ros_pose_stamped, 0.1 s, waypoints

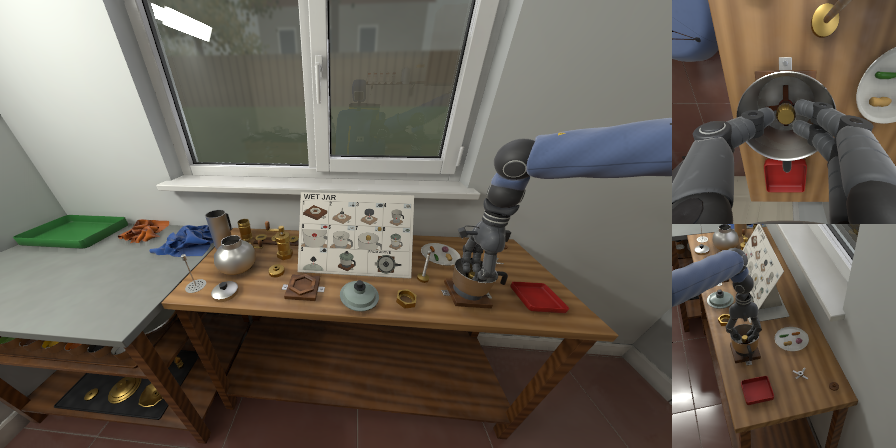R 597 -542 99, -1 0 -100, 94 -33 -1, 25, tips 0 -24 177, 15 23 178, -15 23 178. Base. Camera 143 -23 577, 86 -15 -49, -17 -98 -1
pose: {position: {x: 0.5970, y: -0.5422, z: 0.0993}, orientation: {x: -0.816, y: -0.578, z: 0.004, w: 0.003}}
gripper: {position: 0.0252}
thumb: {thumb_x: 0.0000, thumb_y: -0.0244, thumb_z: 0.1765}
index: {index_x: 0.0152, index_y: 0.0232, index_z: 0.1778}
middle: {middle_x: -0.0152, middle_y: 0.0234, middle_z: 0.1778}
base: {forward: 0.0000, left: 0.0000, turn_left: 0.000}

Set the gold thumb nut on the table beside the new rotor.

pose: {position: {x: 0.5962, y: -0.5428, z: 0.0956}, orientation: {x: -0.795, y: -0.607, z: 0.001, w: 0.001}}
gripper: {position: 0.0154}
thumb: {thumb_x: 0.0000, thumb_y: -0.0203, thumb_z: 0.1765}
index: {index_x: 0.0152, index_y: 0.0173, index_z: 0.1779}
middle: {middle_x: -0.0152, middle_y: 0.0175, middle_z: 0.1778}
base: {forward: -0.0001, left: 0.0004, turn_left: 0.000}
